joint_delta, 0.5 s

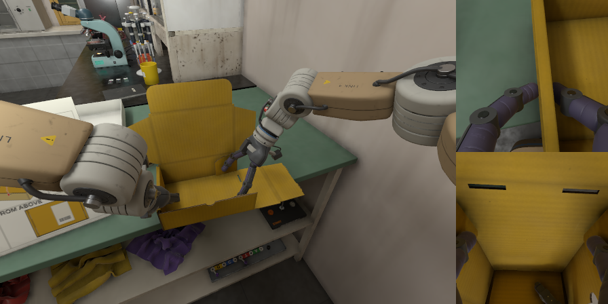R joints 106 18 -119 64 -44 43 -32, 515 -113 39, -4 53 -85, -100 -7 0, 110, tips 0 -63 148, 0 63 150. L joints 118 -1 -119 105 -65 -17 -74, 479 87 42, 57 1 -82, 2 -100 0, 5, tips 0 22 145, 0 1 147. Torso joints 382. Base. Head -12 38. Camera 120 -19 463, 77 -16 -62, -21 -98 0

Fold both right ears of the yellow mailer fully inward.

R518535473504486518467485t500511498i500493496 L500500500501500500501495t500494499i500510495 B500500500
